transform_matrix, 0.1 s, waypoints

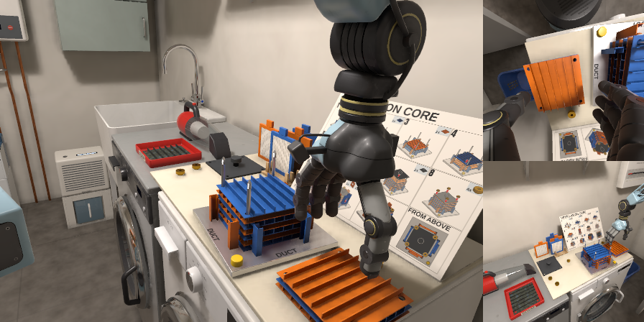R 514 -367 131, 0 2 -100, 55 84 1, 122, tips 0 -74 176, 30 72 178, 0 72 178, -30 71 178. Base. Camera 92 -519 402, 71 60 -36, 65 -76 3
matrix: -0.837 0.547 0.003 0.514 0.547 0.837 0.016 -0.367 0.006 0.015 -1.000 0.131; gripper: 0.122; thumb: 0.000 -0.074 0.176; index: 0.030 0.072 0.178; middle: 0.000 0.072 0.178; ring: -0.030 0.071 0.178
base: 0.000 0.000 0.000

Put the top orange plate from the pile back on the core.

matrix: -0.930 0.366 0.008 0.509 0.367 0.930 0.011 -0.383 -0.003 0.013 -1.000 0.098; thumb: 0.000 -0.075 0.175; ring: -0.030 0.072 0.177
base: 0.000 0.000 -0.001
